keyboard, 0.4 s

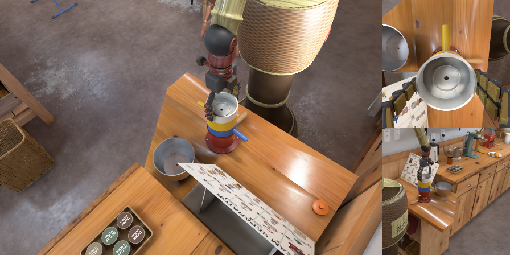R 28 694 535, 0 100 0, 67 0 74, 111. Base. Camera 921, -9 83 55, 99 11 0

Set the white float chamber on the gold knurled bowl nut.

> z21
